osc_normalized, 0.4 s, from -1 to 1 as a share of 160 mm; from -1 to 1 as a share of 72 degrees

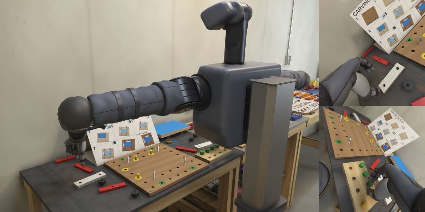R 348 -262 57, 0 1 -100, 69 72 1, 20, tips 15 29 124, 24 64 125, 6 65 125, -10 40 66, -22 39 59. L 468 441 100, 0 0 -100, -99 13 0, 51, tips 15 -14 124, 24 -80 125, 6 -80 125, -10 -40 66, -22 -39 59. Base. Camera -596 761 628, 80 -55 -26, -56 -83 0

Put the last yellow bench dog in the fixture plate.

[-0.105, -0.268, -0.065, -0.004, 0.000, -0.032, 0.57, 0.000, 0.000, 0.000, 0.000, 0.000, 0.000, 0.000, 0.000, 0.000, 0.000, 0.000, 0.000, 0.000, 0.000, 0.000, 0.000, 0.000, 0.000, 0.000, 0.000, 0.000, -0.07, 0.000, 0.000, 0.000, 0.000, 0.000, 0.000, 0.000, 0.000, 0.000, 0.000, 0.000, 0.000, 0.000, 0.000, 0.000, 0.000, 0.000, 0.000]
